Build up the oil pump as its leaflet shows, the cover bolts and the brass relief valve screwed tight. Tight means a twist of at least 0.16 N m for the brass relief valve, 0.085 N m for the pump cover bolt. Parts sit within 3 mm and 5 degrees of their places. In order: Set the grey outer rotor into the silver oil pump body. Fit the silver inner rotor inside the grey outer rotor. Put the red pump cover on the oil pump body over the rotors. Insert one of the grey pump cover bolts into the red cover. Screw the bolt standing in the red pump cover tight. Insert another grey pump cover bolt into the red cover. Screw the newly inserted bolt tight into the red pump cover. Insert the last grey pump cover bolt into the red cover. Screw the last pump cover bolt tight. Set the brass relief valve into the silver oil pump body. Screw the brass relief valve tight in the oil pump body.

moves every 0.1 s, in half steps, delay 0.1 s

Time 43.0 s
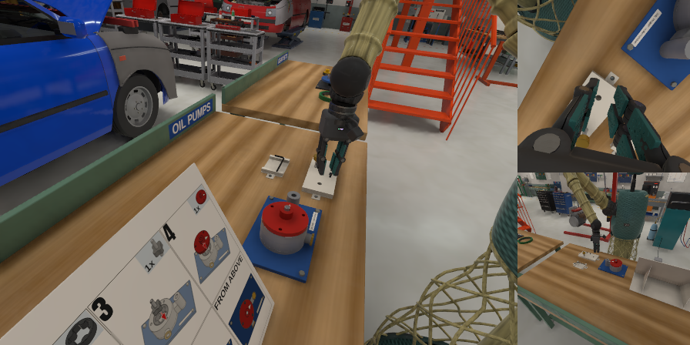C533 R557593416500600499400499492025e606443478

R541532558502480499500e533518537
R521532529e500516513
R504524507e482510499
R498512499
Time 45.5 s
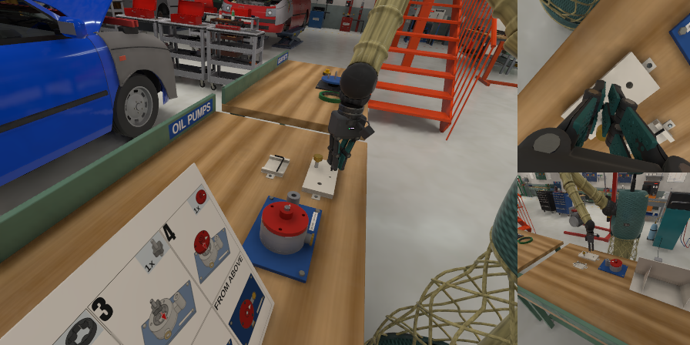C533 R563591425499600500402499478008e616442483

R458426429501462498500
R443458410501450498500
R436482398501444498500e413506455
R438492394498442499500
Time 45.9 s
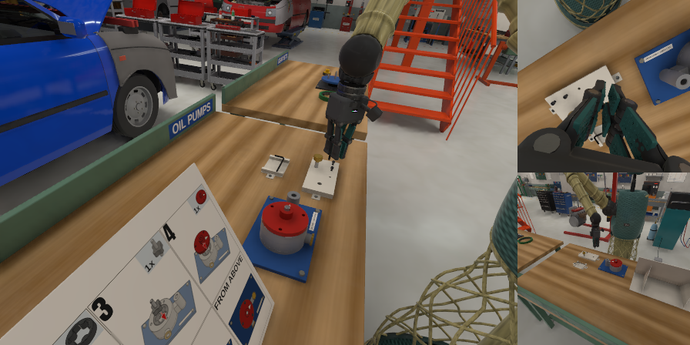C533 R552580407500600501415501447008e606439474

R440496394498442501500
R437498396498442501500
R436498393498442501500e413528449
R436496393498442501500e417534450
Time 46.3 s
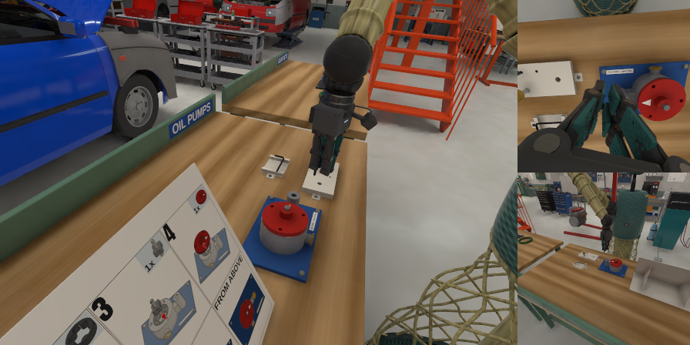C533 R539579385500600501446501416008e587442461

R438498394498442501500
R438502394498442499500
R440508399498444499500
R453524419498456501500e437544452
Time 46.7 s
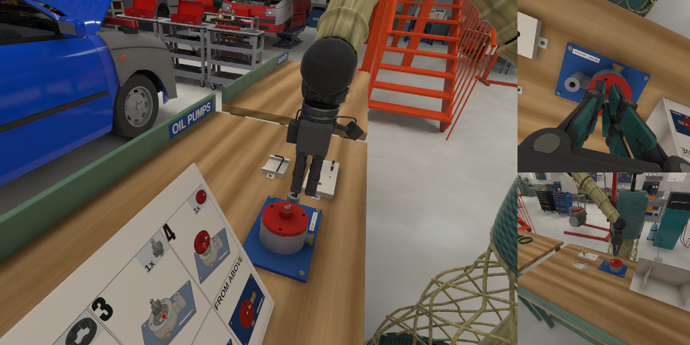C533 R526579363501600501485501401008e570449447

R470540447498472501500
R485540475498486501500
R495532490
R501516498
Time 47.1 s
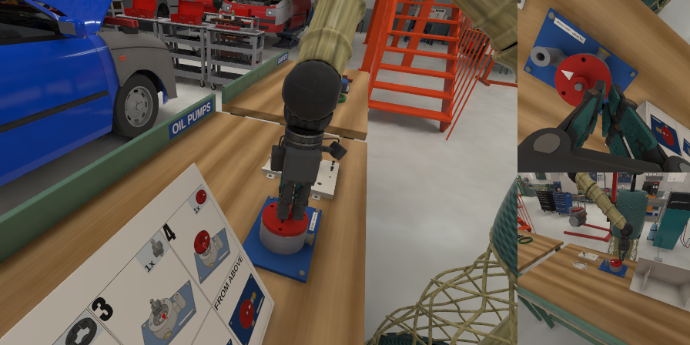C533 R521587356500600500499500400008e562456442

hold
R500500500
hold
hold
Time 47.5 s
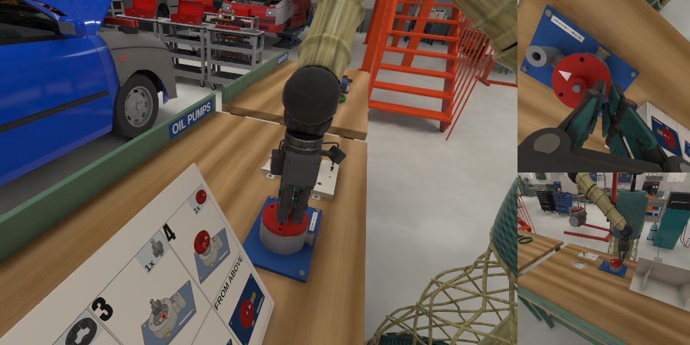C533 R521587356500600500499500400008e562456442

hold
R500502500
R498506499
R497510497500498500500
R499510498
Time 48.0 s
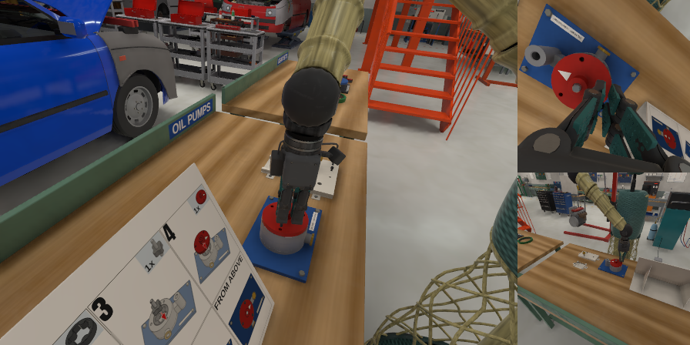C533 R521588355500600500499500400008e561457441

R500510500
R502510501
R500510500
R501510498
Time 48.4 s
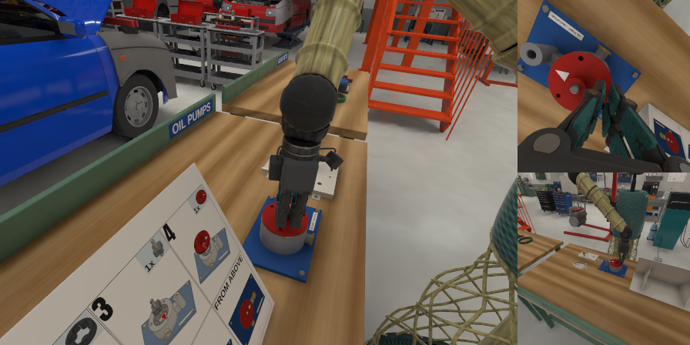C533 R521591356500600500500500400008e560458440

R501510498
R501510498
R500508500
R500508500
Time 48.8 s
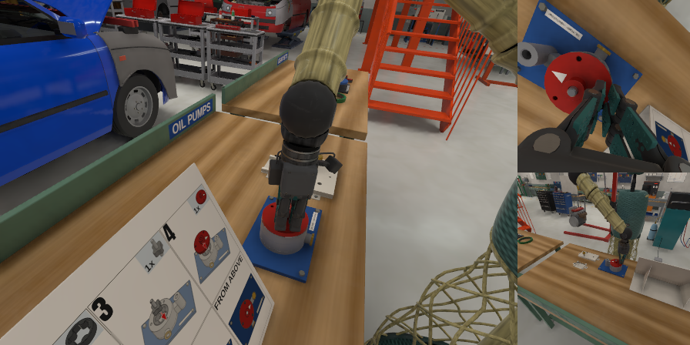C533 R521593355500600500500500400008e559458440

hold
hold
R499502496500546500500e499488481
R498502491500590500500
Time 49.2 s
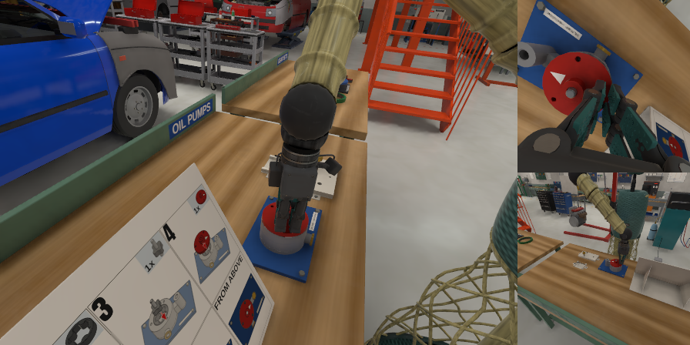C533 R521593355500600500496500400008e559457438

R497502491502608501500e504460443
R495502490502610499500
R492502491500612500500
R492502493500612500500
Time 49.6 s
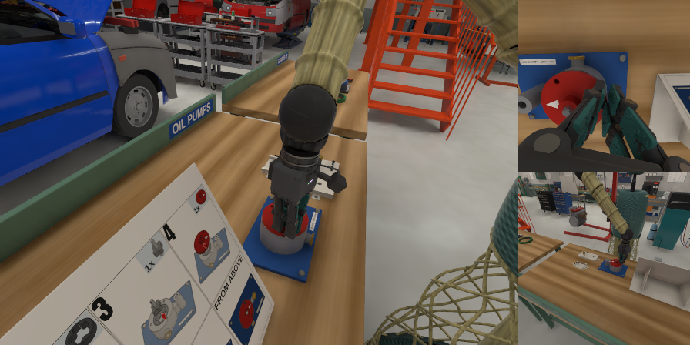C533 R520593353500600500425500434008e560448425

R489504495500612500500e510460426
R488504499502612501500e510462424
R487504500502612501500e514464419
R489504503502612501500
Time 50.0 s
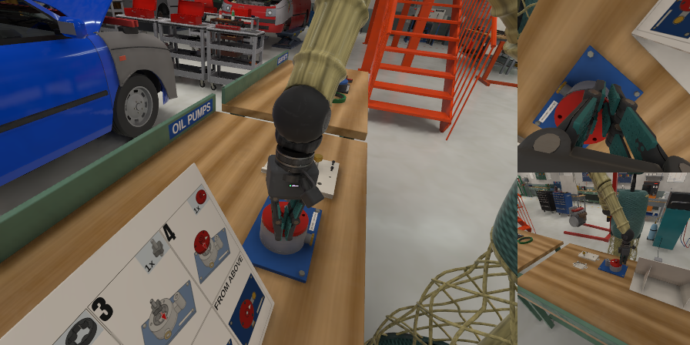C533 R518593352500600500401500513008e563440410

R490504505502610501500
R489504507502610501500
R491504508502612501500
R493504510502612501500
